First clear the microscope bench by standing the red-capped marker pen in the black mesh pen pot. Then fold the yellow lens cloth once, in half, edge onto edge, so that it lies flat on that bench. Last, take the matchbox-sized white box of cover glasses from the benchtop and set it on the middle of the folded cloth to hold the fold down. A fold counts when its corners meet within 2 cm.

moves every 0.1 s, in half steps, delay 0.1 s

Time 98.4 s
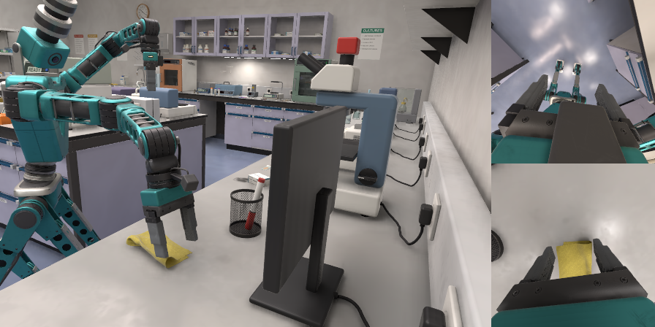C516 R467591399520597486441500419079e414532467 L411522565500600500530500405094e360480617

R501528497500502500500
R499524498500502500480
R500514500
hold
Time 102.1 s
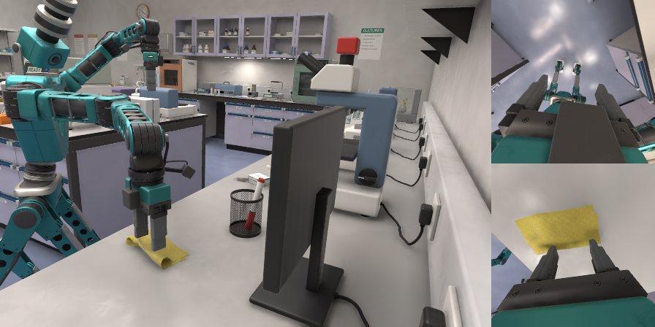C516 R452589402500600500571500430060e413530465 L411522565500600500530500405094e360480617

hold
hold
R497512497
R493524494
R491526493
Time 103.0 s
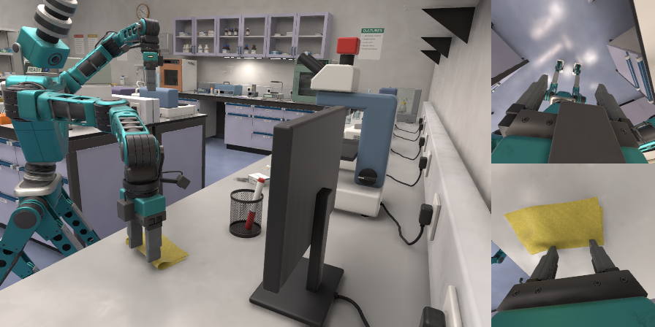C516 R449595400500600501572501430060e413533463 L411522565500600500530500405094e360480617

R491506488
R491502488
R491500488
hold
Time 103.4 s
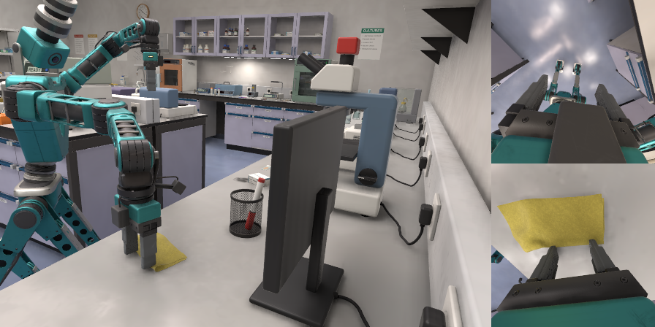C516 R447597397500600501572501430060e412534461 L411522565500600500530500405094e360480617

R497500497
hold
R500500500
R501498502498500501534
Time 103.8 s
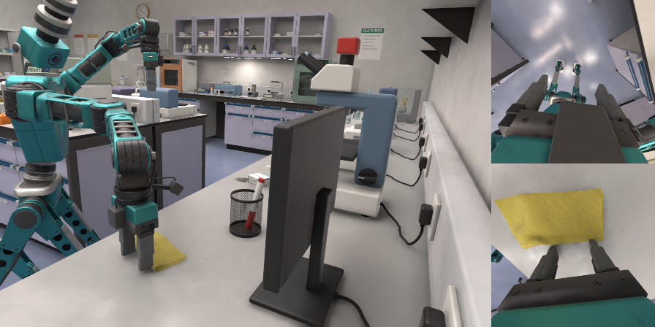C516 R446597396500600501572501430060e412534461 L411522565500600500530500405094e360480617

R501482504
R499468509500504500500
R496474525502508499500
R497490537500512500500e514498544
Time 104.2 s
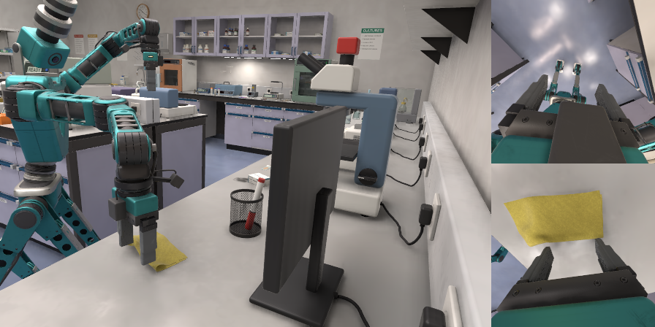C516 R446592398500600500570500429085e413532463 L411522565500600500530500405094e360480617

R498504535500510500500
R496512525500504500500
R496516512
R496518501
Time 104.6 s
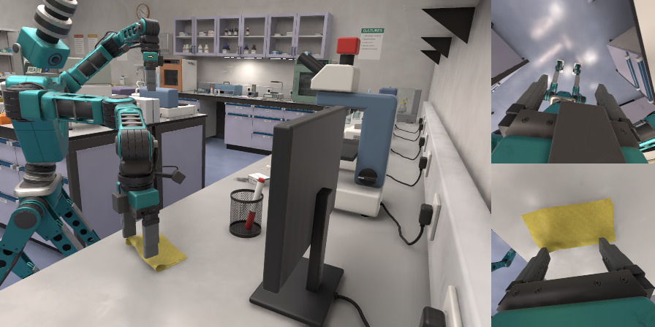C516 R445593405500600500566500425094e415532471 L411522565500600500530500405094e360480616

R496518495
R495514493
R495508491
R491504488
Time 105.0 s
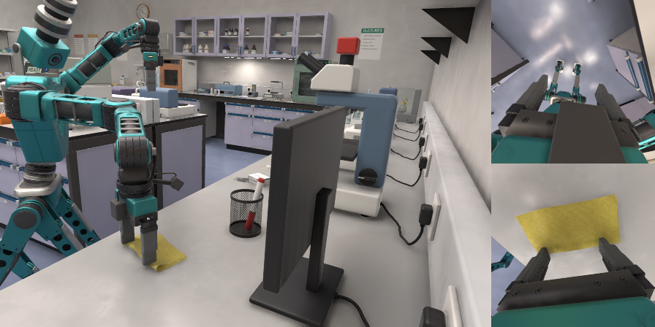C516 R445597404500600500566500425094e415533471 L411522565500600500530500405094e360480616

R491502486
R491500488
R495500493
hold
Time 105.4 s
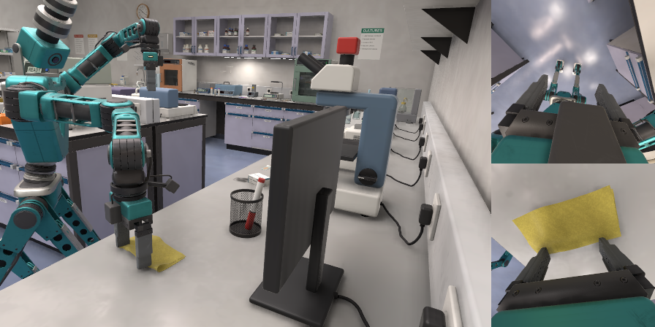C516 R443597401500600500566500425094e414534469 L411522565500600500530500405094e360480617

hold
R500480500
R499460503498500501500
R503468520487496511500
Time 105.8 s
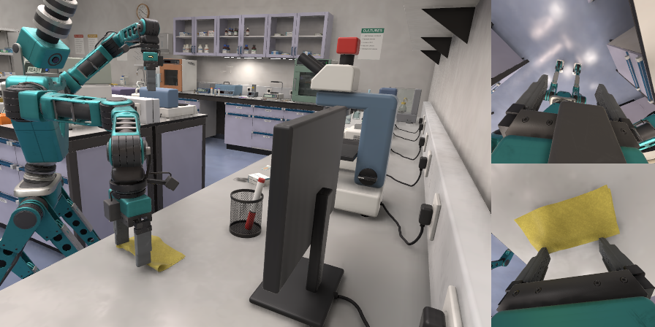C516 R443594401500600500566500425094e414533469 L411522565500600500530500405094e360480617

R508486540476490522500
R512494555466486530500
R512494562459486534500
R515496565458484537500
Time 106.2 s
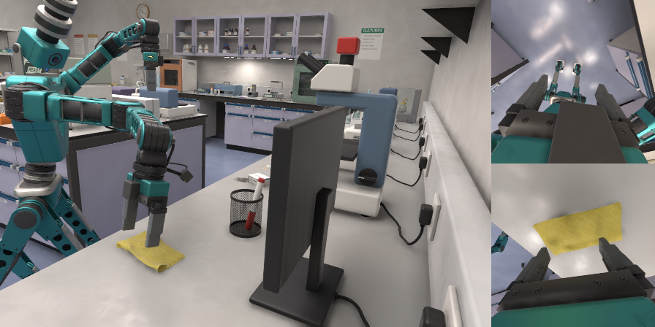C516 R444590411483596479572497431094e416535483 L411522565500600500530500405094e360480616

R516502567458484537500
R515506565459484534500
R515508563461484534500
R512508549469488526500
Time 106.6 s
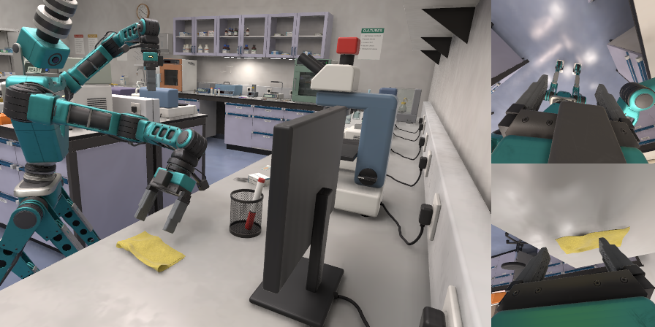C516 R448591425464577447581498441094e413547502 L411522565500600500530500405094e360480616

R508508533479492518500
R504504518489496510500
R502502506
hold
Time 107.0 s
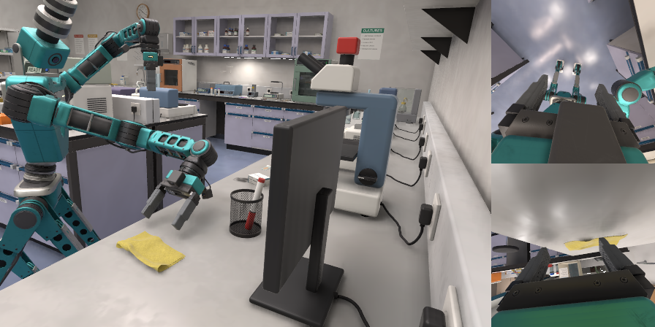C516 R450592432459564435584500446094e410554507 L411522565500600500530500405094e360480616

hold
hold
hold
R505496483514502491460
R509492467525506480460
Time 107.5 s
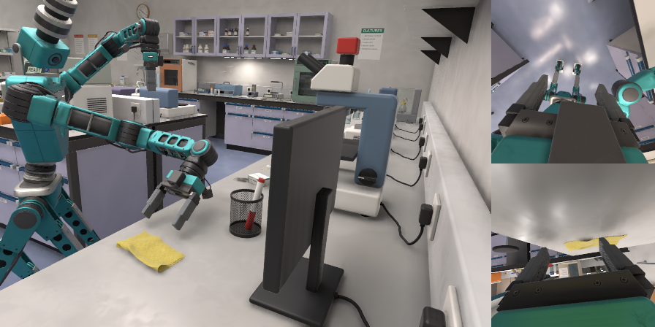C516 R450592431459565436584500446094e410554507 L411522565500600500530500405094e360480617

R512490453535508474460
R517490447540508470460
R520494439543508467460
R521498437543508467467
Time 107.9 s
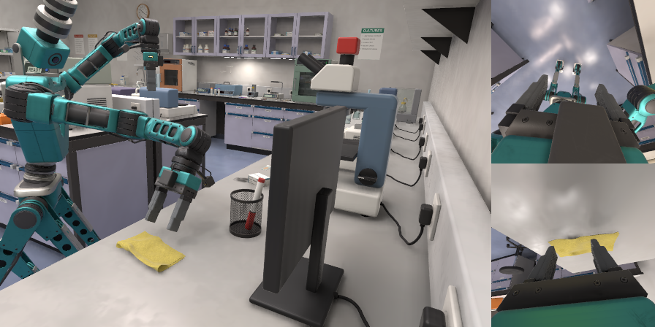C516 R453590420472587460580499441061e415544496 L411522565500600500530500405094e360480617

R522502432541510468500
R520508433538508471500
R518512440531506476500
R514516452525506480500
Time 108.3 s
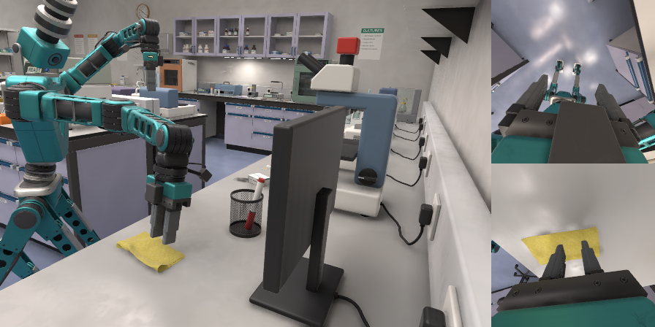C516 R457591406492599490576500435032e415533470 L411522565500600500530500405094e360480617

R509520471514504486500
R505524485506502493500
R503526497
R499526498
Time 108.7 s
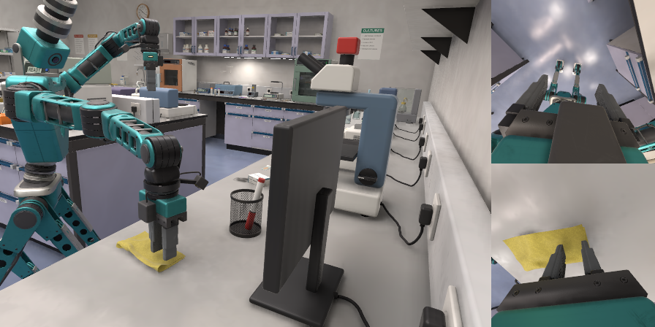C516 R459595400500600500574500433032e409534453 L411522565500600500530500405094e360480617

R500516500
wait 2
R500506500
R500506500500500500490
R500506500500500500490
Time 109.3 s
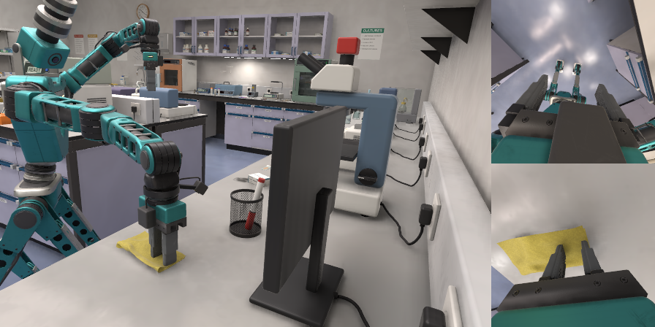C516 R459598400500600500574500433032e408536453 L411522565500600500530500405094e360480617

R500506500501500502490
R500506500501498502490
R498506501501500502490
R498506501501500502494
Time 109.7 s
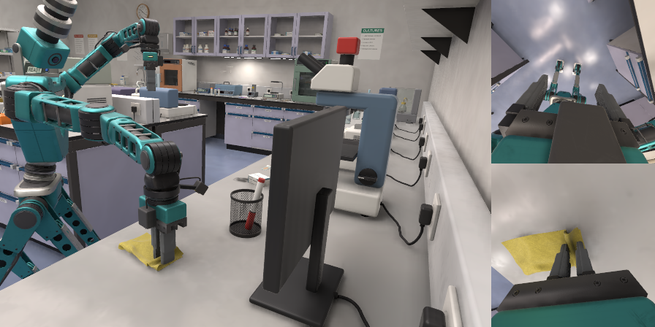C516 R459598400500600500575499434012e408536452 L411522565500600500530500405094e360480617

R498506501501500502495
hold
hold
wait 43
R498486501
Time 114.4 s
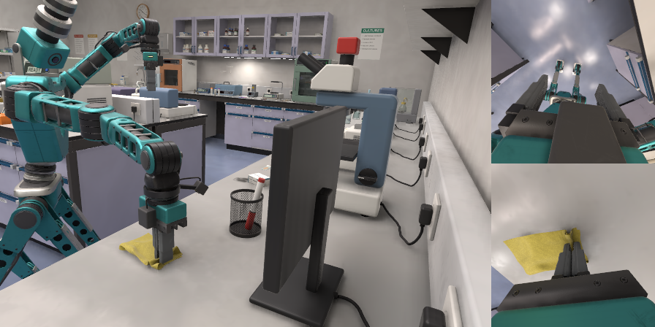C516 R459598400500600500575500433006e408536452 L411522565500600500530500405094e360480617

R494464507
R484446519500500500490
R470438535
R463436544
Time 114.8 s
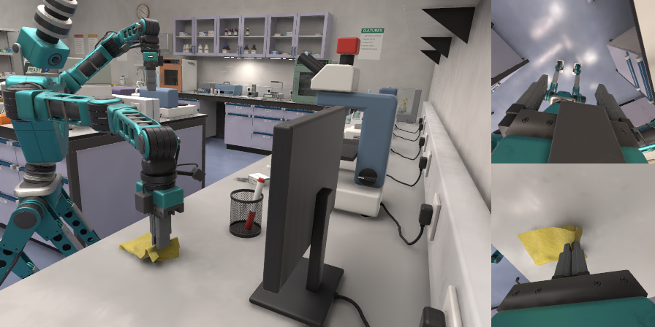C516 R457589403500600500574500433002e411531459 L411522565500600500530500405094e360480616

R460438549501502502500
R461446557501506502500
R462452563499512503500e508478585
R464460571501516502500
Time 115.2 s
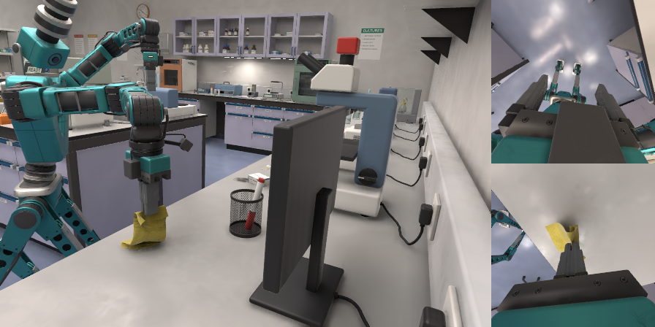C516 R448576414501600500572500431002e416522478 L411522565500600500530500405094e360480616

R468466574501518502500
R468468576501518502500
R469470573501518502500
R475476560500516500500
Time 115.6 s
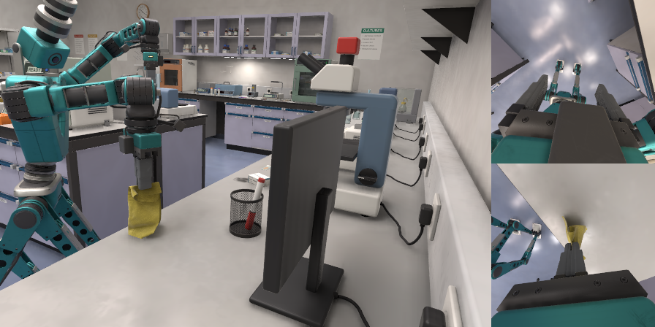C516 R441568431500600500562500422002e415518497 L411522565500600500530500405094e360480616

R481484546500512500500
R490492525
R498498507501502502500
hold
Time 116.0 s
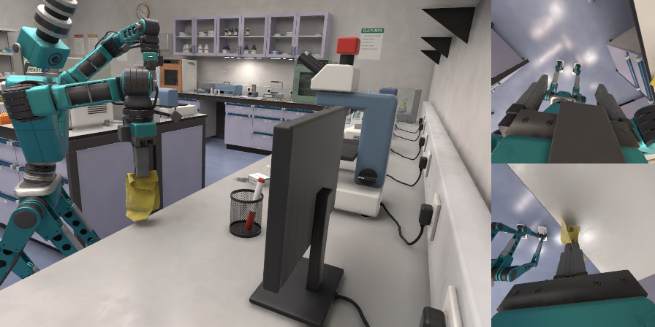C516 R437565439501600500557499418002e412517508 L411522565500600500530500405094e360480617

hold
hold
R500500500
hold
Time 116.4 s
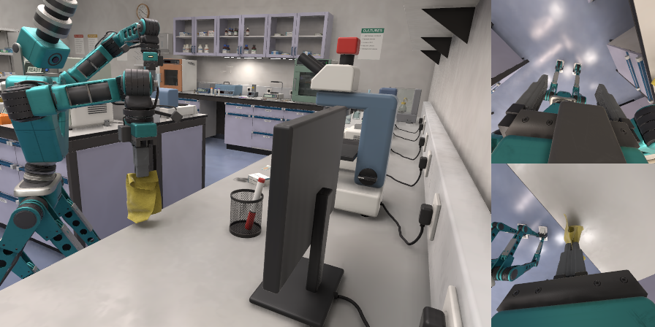C516 R438565439500600500557500418002e413517508 L411522565500600500530500405094e360480617

hold
hold
hold
hold
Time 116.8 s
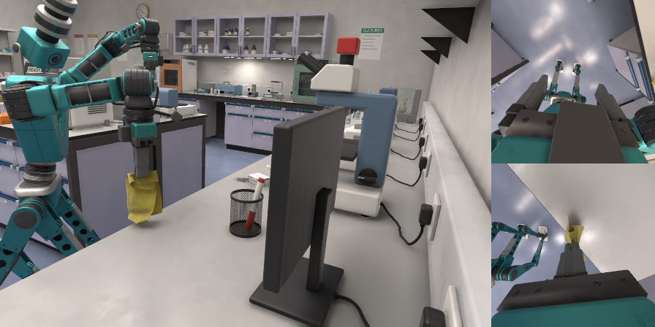C516 R438565439500600500557500418002e413517508 L411522565500600500530500405094e360480617

hold
hold
hold
hold
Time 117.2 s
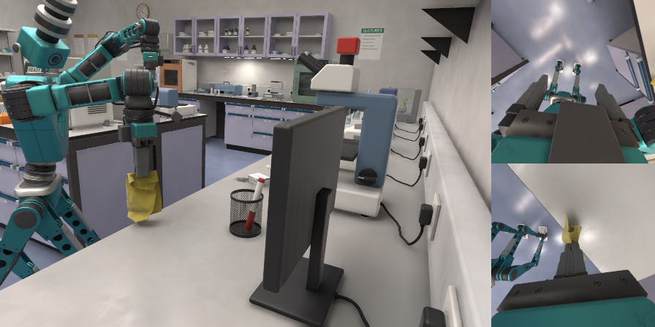C516 R438565439500600500557500418002e413517508 L411522565500600500530500405094e360480617

hold
hold
hold
hold
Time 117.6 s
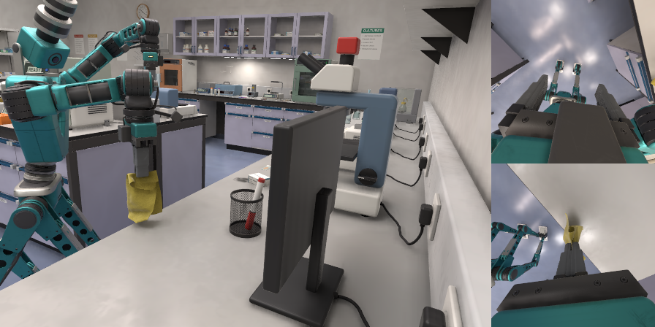C516 R438565439500600500557500418002e413517508 L411522565500600500530500405094e360480617

hold
hold
Re493468498
Re483432495
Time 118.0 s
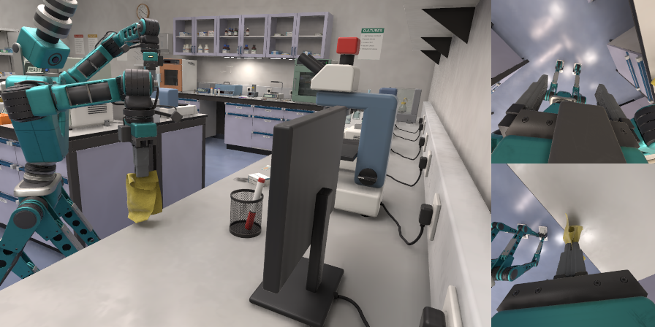C516 R437565439500600500556500417002e413517508 L411522565500600500530500405094e360480617

Re478420491
Re475424486
Re473428480
Re471430472
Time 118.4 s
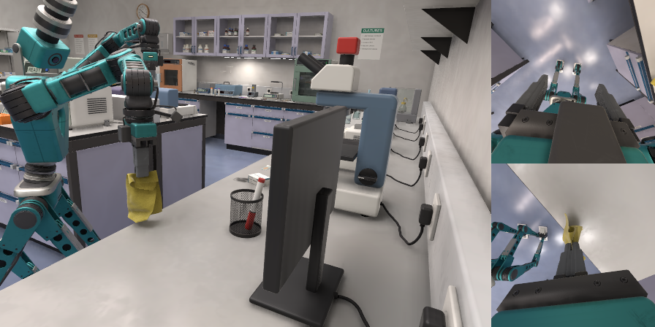C516 R438565439500600500556500417002e408501505 L411522565500600500530500405094e360480616

Re469434467
Re468438461
Re467444457
Re466450453
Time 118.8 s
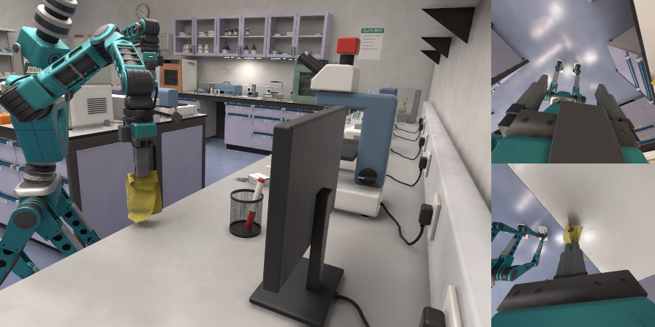C516 R438565439500600500557500418002e401486498 L411522565500600500530500405094e360480617

Re468460454
Re481476471
hold
hold
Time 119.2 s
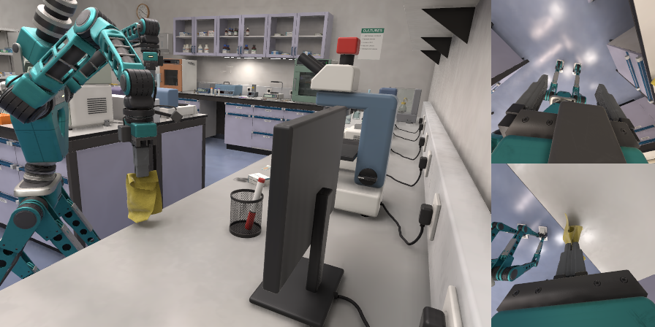C516 R438565439500600500557500418002e395477489 L411522565500600500530500405094e360480617

hold
hold
R498498490500478500500
R499496479500454500500
R499494468500438500500
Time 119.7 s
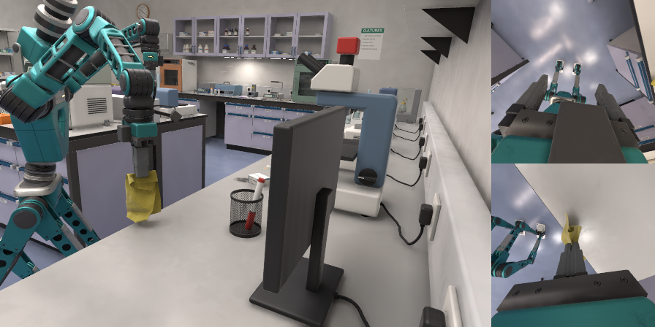C516 R437565437500600500566500425002e395477488 L411522565500600500530500405094e360480617

R499494464500430500500
R499492462500426500500
R497494463500424500500
R498494465500422500500
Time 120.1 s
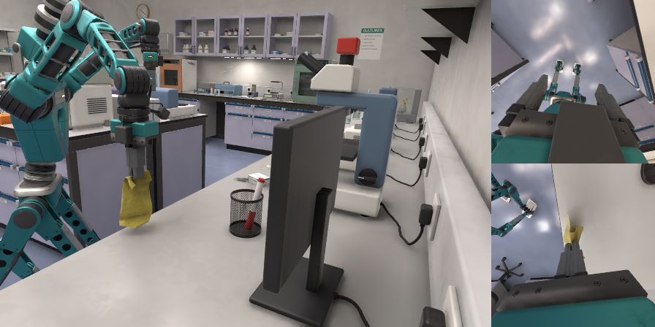C516 R437564430500600500593500463002e392475477 L411522565500600500530500405094e360480617

R499494464500424500500
R497496463500424500500
R497498463500424500500
R499498462500424500500
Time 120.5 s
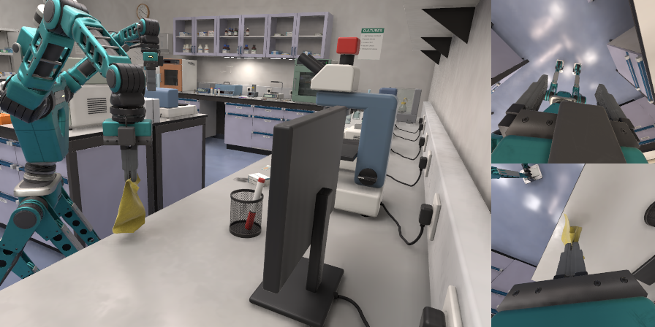C516 R436562421500600500596500528002e388474466 L411522565500600500530500405094e360480617

R499498464500424500500
R498498467500426500500e464512432
R497500469500432500500e439522399
R497500474500446500500e433536395
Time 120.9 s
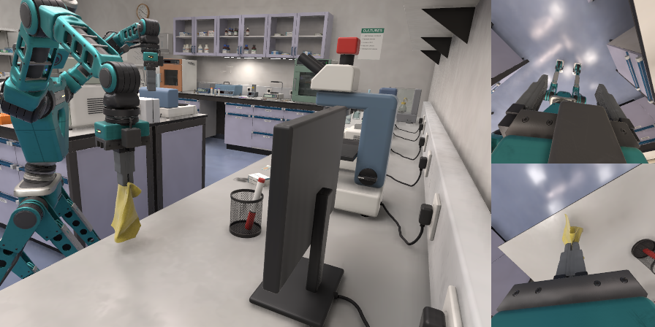C516 R436562413499600500565500576002e382477453 L411522565500600500530500405094e360480617

R496498478499462498500e446540418
R498498488497478499500e471526455
hold
hold
